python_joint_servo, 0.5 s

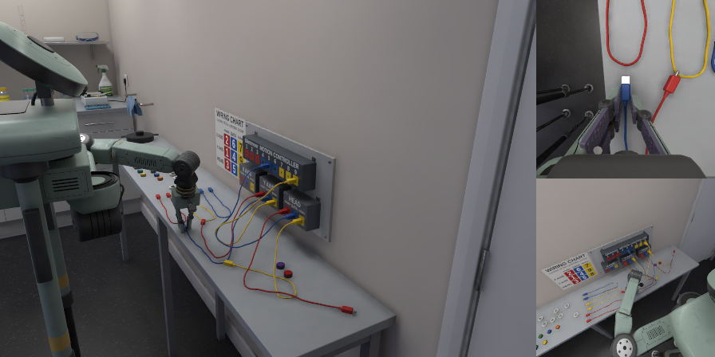R joints -99 104 83 137 87 95 50, 505 215 23, -1 26 -97, 100 3 0, 14. Torso joints 597. Base. Camera 212 -1123 678, 39 86 -34, 91 -41 1
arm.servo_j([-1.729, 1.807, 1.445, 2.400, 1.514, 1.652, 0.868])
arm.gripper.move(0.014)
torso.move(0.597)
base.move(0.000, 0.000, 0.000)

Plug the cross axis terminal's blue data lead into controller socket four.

arm.servo_j([-1.735, 1.823, 1.403, 2.393, 1.476, 1.666, 0.882])
arm.gripper.move(0.000)
